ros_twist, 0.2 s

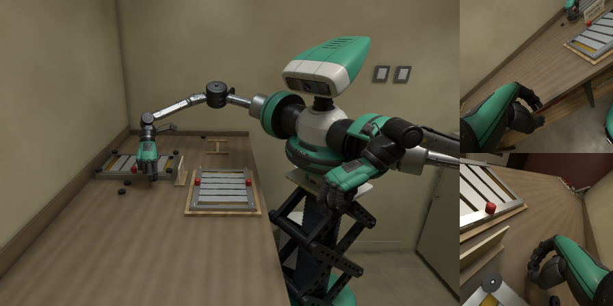R 567 -341 47, 0 1 -100, 33 94 1, 21, tips 16 28 124, 24 63 125, 6 64 125, -10 40 62, -21 39 56. L 327 310 194, -1 0 -100, -88 48 1, 16, tips 15 -31 125, 23 -61 126, 7 -62 126, -10 -40 66, -21 -39 59. Base. Camera 855 682 573, -49 -79 -38, -86 52 3

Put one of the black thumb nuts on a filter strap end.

right_twist: {linear: {x: -0.028, y: 0.043, z: 0.188}, angular: {x: 0.00, y: -0.01, z: 0.53}}
right_gripper: {position: 0.006}
right_thumb: {thumb_x: -0.003, thumb_y: 0.006, thumb_z: 0.000}
right_index: {index_x: 0.000, index_y: 0.000, index_z: 0.000}
right_middle: {middle_x: 0.000, middle_y: 0.000, middle_z: 0.000}
right_ring: {ring_x: 0.000, ring_y: -0.001, ring_z: -0.007}
right_little: {little_x: -0.001, little_y: 0.001, little_z: -0.005}
left_twist: {linear: {x: 0.000, y: 0.000, z: 0.000}, angular: {x: 0.00, y: 0.00, z: 0.00}}
left_gripper: {position: 0.016}
left_thumb: {thumb_x: 0.000, thumb_y: 0.000, thumb_z: 0.000}
left_index: {index_x: 0.000, index_y: 0.000, index_z: 0.000}
left_middle: {middle_x: 0.000, middle_y: 0.000, middle_z: 0.000}
left_ring: {ring_x: 0.000, ring_y: 0.000, ring_z: 0.000}
left_little: {little_x: 0.000, little_y: 0.000, little_z: 0.000}
cmd_vel: {linear: {x: 0.000, y: 0.000}, angular: {z: 0.00}}
